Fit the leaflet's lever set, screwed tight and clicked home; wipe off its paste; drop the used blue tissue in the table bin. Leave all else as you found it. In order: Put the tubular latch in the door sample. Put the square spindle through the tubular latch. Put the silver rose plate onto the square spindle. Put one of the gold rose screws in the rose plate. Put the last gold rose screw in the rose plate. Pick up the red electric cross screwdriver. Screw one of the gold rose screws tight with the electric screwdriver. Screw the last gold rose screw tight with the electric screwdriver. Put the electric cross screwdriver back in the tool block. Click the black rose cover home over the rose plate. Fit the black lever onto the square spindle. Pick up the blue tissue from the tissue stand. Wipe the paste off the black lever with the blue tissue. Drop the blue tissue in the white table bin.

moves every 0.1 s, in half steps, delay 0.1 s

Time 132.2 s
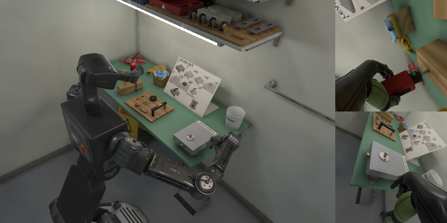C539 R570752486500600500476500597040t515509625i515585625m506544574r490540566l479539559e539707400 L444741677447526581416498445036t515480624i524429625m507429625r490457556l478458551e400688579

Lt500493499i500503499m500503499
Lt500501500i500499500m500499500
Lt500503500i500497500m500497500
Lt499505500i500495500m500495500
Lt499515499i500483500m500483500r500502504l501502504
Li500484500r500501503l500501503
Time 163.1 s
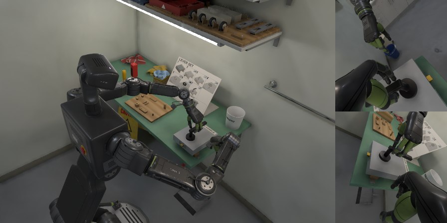C539 R570752486500600500476500597040t515509625i515585625m506544574r490540566l479539559e539707400 L545748526503600504431499573041t514481624i525426626m505425625r490458558l478459553e454692551

Ll500501503
Li500499500r500500504l500500503
Lr500500502l500500502
Lr500500502
L496496501
L496482501r500500501l501500501
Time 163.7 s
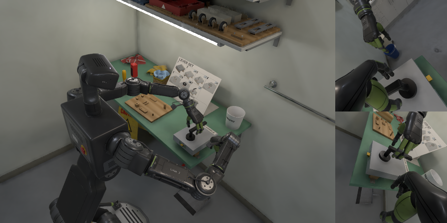C539 R570752486500600500476500597040t515509625i515585625m506544574r490540566l479539559e539707400 L545749526503600505431499573057t515489624i524418625m506417625r490460565l478460558e454692551

L496464501
L487448505500492500500
L477440514500484500500
L464450527500474500500e458464545
L458464534498466500500e449464549
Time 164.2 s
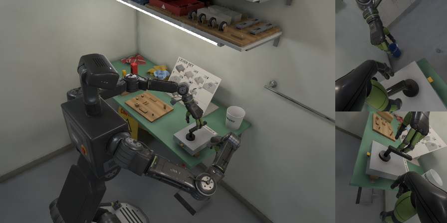C539 R570752486500600500476500597040t515509625i515585625m506544574r490540566l479539559e539707400 L542738528503600505426499567057t515489624i524418625m506417625r490460566l479460559e449685558

L461474531498470500500
L469482520498478500500
L484486509500488500500
hold
hold
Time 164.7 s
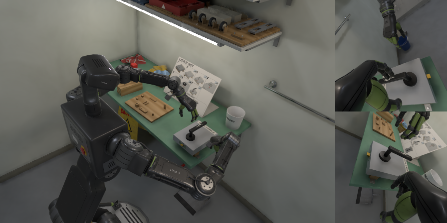C539 R570752486500600500476500597040t515509625i515585625m506544574r490540566l479539559e539707400 L535733534502600504414500550057t515489624i524418625m506417625r490460566l479460559e441680564

hold
B501501499
B506505493
B516514483
B527523471
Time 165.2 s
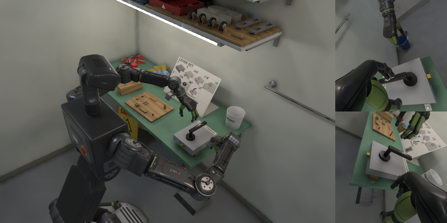C539 R571752485500600501477499597040t515509625i515585625m506544574r490540566l479539559e538707402 L536733534502600505414500552057t515489624i524418625m506417625r490460566l479460559e444680568

R500500510498500500500 B537530461
B543535455
B546538452
B545537452
B541533456
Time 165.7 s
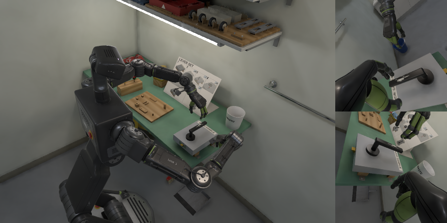C539 R580753490500600500492500600040t515509625i515585625m506544574r490540566l479539559e535707412 L554734544503600504423500564057t515489624i524418625m506417625r490460566l479460559e469680591

B534527464
B524520474
B512511486
hold
hold
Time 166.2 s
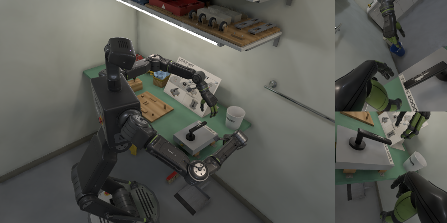C539 R587753491500600500503500600040t515509625i515585625m506544574r490540566l479539559e533707416 L566734547503600503430500572057t515489624i524418625m506417625r490460566l479460559e483679601

hold
hold
hold
hold
hold
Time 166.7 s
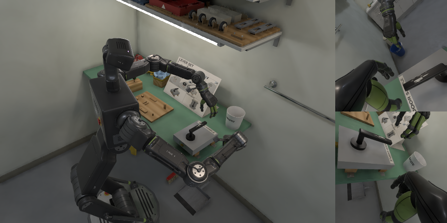C539 R586753490500600500503500600040t515509625i515585625m506544574r490540566l479539559e534707416 L566733546503600504430500572057t515489624i524418625m506417625r490460566l479460559e483680601

hold
hold
L495498503
L491498516500496500500
L483500533500490500500
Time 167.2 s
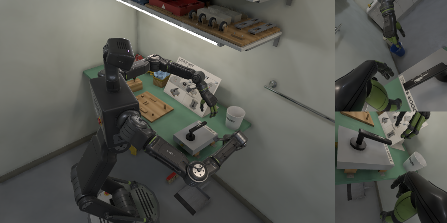C539 R586752490500600500503500600040t515509625i515585625m506544574r490540566l479539559e533707416 L565733547503600504430500572057t515489624i524418625m506417625r490460566l479460559e482680602

L469500561498480500500
L458500585498472500500
L451498598500468500500e433486560
L449500600500468500500e430484555
L449500600498468500500
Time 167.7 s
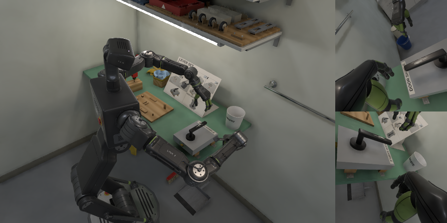C539 R586752490500600500502500600040t515509625i515585625m506544574r490540566l479539559e533707416 L556733567503600504416500554057t515489624i524418625m506417625r490460566l479460559e466677616

L449498598498468500500
L447500599500468502500
L447500599500468502500
L447498599500468500500e431496527
L448498598498468500500e430494523
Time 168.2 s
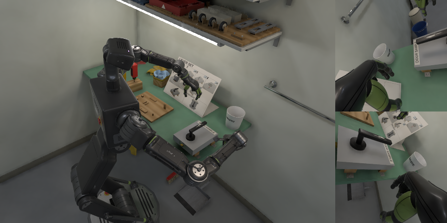C539 R586752490500600500502500600040t515509625i515585625m506544574r490540566l479539559e533707416 L542734593502600503404501527057t515489624i524418625m506417625r490460566l479460559e445677626

L449496598498466500500
L448498598500466502500
L449496600500468500500
L451498598500468500500
L449498598498468500500
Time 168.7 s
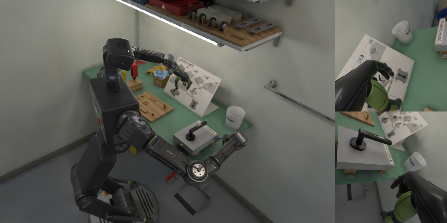C539 R586752490500600500502500600040t515509625i515585625m506544574r490540566l479539559e534708416 L529733620501600502400501496057t515489624i524418625m506417625r490460566l479460559e427678630

L449498598498468500500e453502503
L451500600500468500500e463498501
L453500601500468500500e469498500
L455500599500468500500
L455500599500468500500
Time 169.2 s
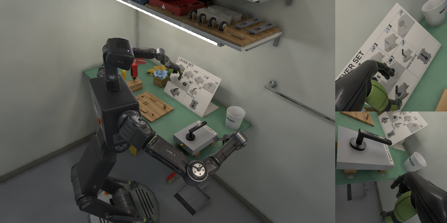C539 R586752490500600500502500600040t515509625i515585625m506544574r490540566l479539559e534707416 L516734647501600501406501466057t515489624i524418625m506417625r490460566l479460559e416678630

L457500599500468500500
L459500600498468500500
L461502600498470500500
L461504602500470500500
L465504601500470500500e529498500
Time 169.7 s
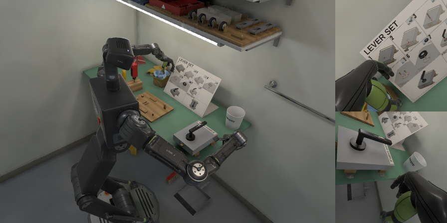C539 R586752491500600500502500600040t515509625i515585625m506544574r490540566l479539559e534707416 L505735675500600500420500441057t515489624i524418625m506417625r490460566l479460559e416680630

L468506600500470500500e540498502
L473514592502472500500
L476528577502478500500
L487534544502488498500
L495534513
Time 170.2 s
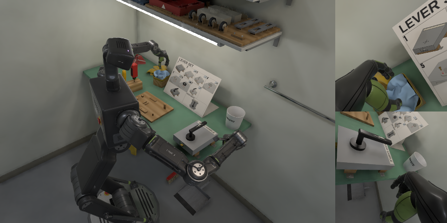C539 R586752491500600500502500600040t515509625i515585625m506544574r490540566l479539559e534707416 L497740700500600499436499423057t515489624i524418625m506417625r490460566l479460559e426682630

L500520498502498500500
L499504496
hold
hold
hold
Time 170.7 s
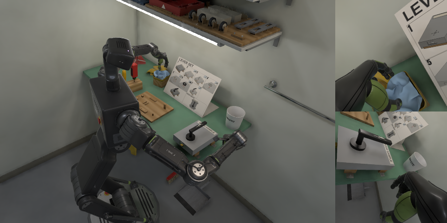C539 R586752491500600500502500600040t515509625i515585625m506544574r490540566l479539559e533707416 L497744700500600500437500422057t515489624i524418625m506417625r490460566l479460559e426683630

hold
L501496496
L501496494
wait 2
L496508497t500499500
L494522499t500495500i500502500m500502500
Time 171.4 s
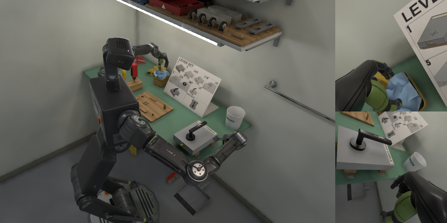C539 R586752491500600500502500600040t515509625i515585625m506544574r490540566l479539559e534707416 L497745700500600500437500422057t515489624i524418625m506417625r490460566l479460559e426684630

L492538500t500499500i499500500m500501500
L490550500i500501500m500501500
L492552500
L496546499
L498536498
